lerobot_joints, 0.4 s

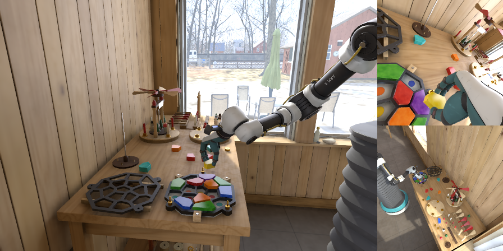R joints -18 46 106 5 -84 93, 312 -531 87, -1 -1 -100, 22 -98 1, 28, tips 15 24 125, 24 65 125, 7 69 125, -10 42 57, -22 42 51. Torso joints 461. Base. Camera 725 221 489, -38 -88 -29, -92 39 0
{"j1.pos": -18.1, "j2.pos": 45.5, "j3.pos": 105.6, "j4.pos": 5.3, "j5.pos": -84.2, "j6.pos": 92.9, "grip.pos": 29, "thumb_x.pos": 15.3, "thumb_y.pos": 23.7, "thumb_z.pos": 124.5, "index_x.pos": 23.9, "index_y.pos": 65.2, "index_z.pos": 125.2, "middle_x.pos": 6.8, "middle_y.pos": 68.7, "middle_z.pos": 125.0, "ring_x.pos": -10.4, "ring_y.pos": 42.3, "ring_z.pos": 56.5, "little_x.pos": -21.9, "little_y.pos": 42.0, "little_z.pos": 51.3, "t1.pos": 461.3, "forward.pos": 0.0, "left.pos": 0.0, "turn_left.pos": 0.0}

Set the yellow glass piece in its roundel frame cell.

{"j1.pos": -15.1, "j2.pos": 40.0, "j3.pos": 106.7, "j4.pos": 2.2, "j5.pos": -76.4, "j6.pos": 74.7, "grip.pos": 14, "thumb_x.pos": 16.4, "thumb_y.pos": 38.0, "thumb_z.pos": 121.4, "index_x.pos": 22.9, "index_y.pos": 58.2, "index_z.pos": 123.2, "middle_x.pos": 6.3, "middle_y.pos": 62.5, "middle_z.pos": 123.0, "ring_x.pos": -10.0, "ring_y.pos": 41.7, "ring_z.pos": 57.0, "little_x.pos": -21.4, "little_y.pos": 42.1, "little_z.pos": 51.2, "t1.pos": 461.3, "forward.pos": -0.1, "left.pos": 0.2, "turn_left.pos": 0.0}
